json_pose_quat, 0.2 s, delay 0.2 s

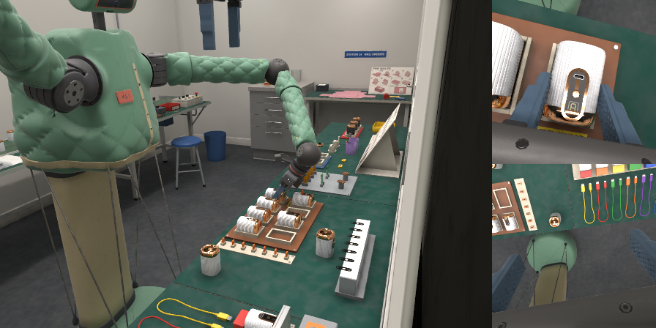R 676 -401 615, 0 0 -100, 0 -100 0, 110. L 623 195 43, -56 5 -83, 8 100 0, 48. Camera 958 -1064 624, -33 89 -33, 94 34 -3
{"right": {"position": [0.676, -0.401, 0.615], "rotation": [0.001, -1.000, 0.000, 0.001], "gripper": 0.110}, "left": {"position": [0.623, 0.195, 0.043], "rotation": [0.294, -0.039, -0.955, -0.014], "gripper": 0.048}}

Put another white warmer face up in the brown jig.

{"right": {"position": [0.675, -0.401, 0.615]}, "left": {"position": [0.623, 0.196, 0.042], "rotation": [0.293, -0.039, -0.955, -0.014], "gripper": 0.062}}
